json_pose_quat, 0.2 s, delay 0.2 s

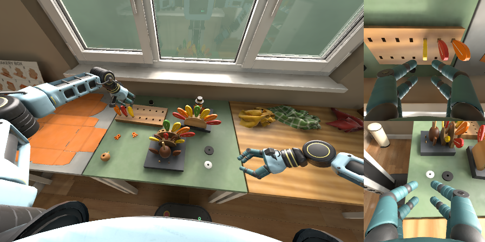R 323 -231 134, 2 73 -69, 100 -1 2, 23, tips 19 -20 131, 19 20 131, -19 20 131, -19 -20 131. L 632 371 148, 34 -3 -94, 7 100 -1, 27, tips 19 21 131, 19 -22 131, -19 -22 131, -19 22 131. Base. Camera 129 7 634, 62 6 -78, 9 -100 0
{"right": {"position": [0.323, -0.231, 0.134], "rotation": [0.271, -0.651, -0.648, -0.289], "gripper": 0.023, "thumb": [0.019, -0.020, 0.131], "index": [0.019, 0.020, 0.131], "middle": [-0.019, 0.020, 0.131], "ring": [-0.019, -0.020, 0.131]}, "left": {"position": [0.632, 0.371, 0.148], "rotation": [0.172, 0.034, 0.984, -0.010], "gripper": 0.027, "thumb": [0.019, 0.021, 0.131], "index": [0.019, -0.022, 0.131], "middle": [-0.019, -0.022, 0.131], "ring": [-0.019, 0.022, 0.131]}, "base": [0.000, 0.000, 0.000]}

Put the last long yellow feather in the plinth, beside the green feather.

{"right": {"index": [0.019, 0.021, 0.131], "middle": [-0.019, 0.019, 0.131], "ring": [-0.019, -0.019, 0.131]}, "left": {"position": [0.632, 0.373, 0.142], "rotation": [0.173, 0.031, 0.984, -0.008], "gripper": 0.028, "thumb": [0.019, 0.022, 0.131], "index": [0.019, -0.023, 0.131], "middle": [-0.019, -0.021, 0.131]}}
